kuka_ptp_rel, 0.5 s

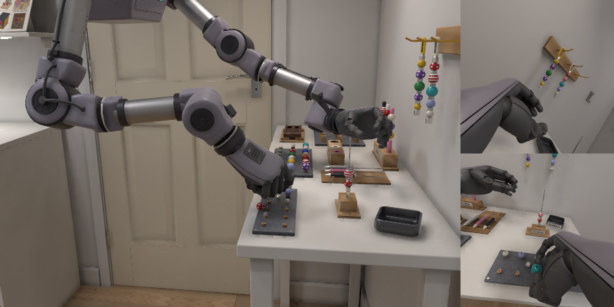R joints -16 19 112 27 -55 28, 411 -293 33, 5 44 -90, 97 -25 -7, 5, tips 15 32 108, 22 61 109, 5 43 68, -12 41 61, -27 39 55. L joints 42 -17 27 100 -43 -51, 619 -186 142, 0 -98 -19, -95 6 -29, 21, tips 15 -29 125, 22 -65 126, 5 -65 125, -12 -65 122, -32 -65 109. Torso joints 620. Base. Camera 481 -1140 338, -17 95 -25, 99 17 -2

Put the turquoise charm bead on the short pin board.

R: PTP_REL {A1 -0.08, A2 -0.29, A3 -0.88, A4 0.09, A5 0.80, A6 -0.61}
R: GRIP(1.8)
L: PTP_REL {A1 -0.26, A2 -0.03, A3 0.49, A4 -0.34, A5 0.03, A6 0.36}
L: GRIP(20.4)
